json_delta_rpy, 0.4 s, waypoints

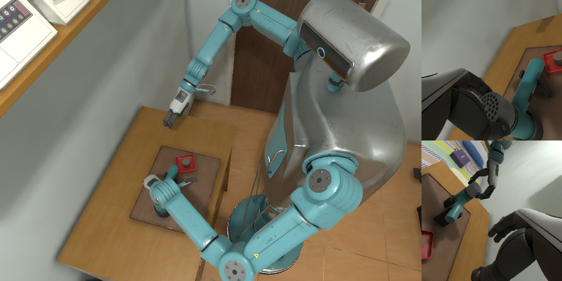R 503 -141 257, 30 6 -95, 38 91 18, 63, tips 15 8 125, 21 86 126, 4 85 126. L 515 146 179, -1 -1 -100, -80 60 0, 49, tips 16 -15 124, 19 -79 125, 4 -79 125. Base. Camera 274 527 1107, 7 -57 -82, -99 -12 0

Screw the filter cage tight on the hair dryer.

{"right": {"position": {"x": 0.5, "y": -0.1, "z": -0.2}, "thumb": {"thumb_x": 0.0, "thumb_y": 0.1, "thumb_z": 0.0}, "index": {"index_x": 0.0, "index_y": 0.2, "index_z": 0.0}, "middle": {"middle_x": 0.0, "middle_y": 0.2, "middle_z": 0.0}}, "left": {"position": {"x": -1.4, "y": 3.4, "z": -3.2}, "rotation": {"roll": 0.0, "pitch": 0.1, "yaw": -43.6}, "grip": 0.35, "thumb": {"thumb_x": 2.3, "thumb_y": -43.9, "thumb_z": -15.0}, "index": {"index_x": -0.3, "index_y": 27.7, "index_z": -6.9}, "middle": {"middle_x": 1.1, "middle_y": 17.9, "middle_z": -5.5}}, "base": {"forward": -0.1, "left": 0.0, "turn_left": 0.0}}
